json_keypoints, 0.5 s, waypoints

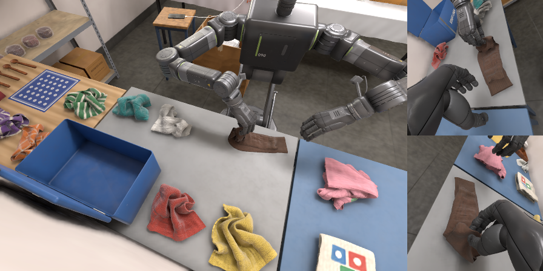R 466 -62 854, -1 -4 -100, 34 94 -4, 3, tips 15 39 123, 21 56 124, 4 57 125, -13 52 122, -28 54 109. L 478 190 927, 0 0 -100, -26 97 0, 55, tips 14 -12 125, 21 -82 125, 4 -82 126, -13 -82 122, -28 -85 109. Base. Camera 964 -108 1514, -53 -14 -84, -25 97 0
{"right": {"points": [467.2, -57.8, 974.0, 462.1, -73.0, 854.6, 469.8, -51.6, 853.7], "thumb": [15.0, 38.6, 123.0], "index": [20.5, 55.9, 124.4], "middle": [4.3, 56.8, 124.7], "ring": [-12.5, 52.1, 121.8], "little": [-27.9, 54.0, 108.8]}, "left": {"points": [477.7, 189.8, 1046.7, 468.0, 226.1, 926.7, 487.6, 153.5, 926.7], "thumb": [14.4, -11.6, 124.6], "index": [21.2, -81.9, 125.4], "middle": [4.0, -81.8, 125.5], "ring": [-12.5, -82.1, 121.7], "little": [-27.6, -84.6, 109.5]}, "base": [0.0, 0.0, 0.000]}

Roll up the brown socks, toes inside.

{"right": {"points": [463.4, -72.7, 978.8, 459.2, -83.0, 858.9, 467.2, -64.7, 858.8], "thumb": [16.1, 42.3, 121.9], "index": [20.3, 53.1, 123.5], "middle": [4.4, 55.2, 124.1], "ring": [-12.5, 52.0, 121.8], "little": [-27.7, 54.4, 108.8]}, "left": {"points": [477.7, 189.6, 1046.7, 468.1, 226.1, 926.7, 487.6, 153.3, 926.6], "thumb": [14.5, -11.4, 124.6], "index": [21.2, -82.2, 125.4], "middle": [4.1, -81.9, 125.5], "ring": [-12.5, -82.8, 121.7], "little": [-27.6, -84.6, 109.4]}, "base": [0.0, -0.2, 0.000]}
